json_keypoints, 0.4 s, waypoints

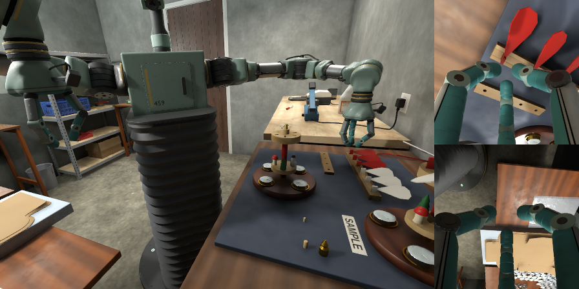R 350 -267 243, 0 0 -100, 41 -91 0, 31, tips 0 -23 146, 20 12 147, -20 12 146. L 354 609 78, 0 -1 -100, 95 32 0, 16, tips 0 16 146, 14 -8 147, -14 -8 147. Base. Camera 832 -74 352, -89 29 -35, 33 94 -6
{"right": {"points": [350.1, -266.7, 363.1, 339.9, -243.9, 243.0, 360.7, -290.0, 243.2], "thumb": [0.0, -23.0, 146.3], "index": [20.0, 11.9, 146.5], "middle": [-20.4, 12.1, 146.4]}, "left": {"points": [353.9, 609.9, 198.0, 371.5, 615.1, 78.0, 337.1, 603.4, 78.0], "thumb": [0.0, 16.0, 146.5], "index": [14.4, -7.9, 147.1], "middle": [-14.0, -8.1, 146.8]}, "base": [0.0, 0.0, 0.000]}

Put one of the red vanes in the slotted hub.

{"right": {"points": [349.9, -267.1, 363.1, 339.7, -244.3, 243.0, 360.5, -290.3, 243.1], "thumb": [0.0, -23.1, 146.3], "index": [19.9, 11.5, 146.3], "middle": [-20.5, 12.6, 146.8]}, "left": {"points": [353.9, 615.6, 167.7, 370.6, 621.6, 47.7, 336.8, 610.0, 47.7], "thumb": [0.0, 16.2, 146.1], "index": [14.3, -7.8, 147.2], "middle": [-13.9, -8.0, 146.8]}, "base": [0.1, 0.0, 0.000]}
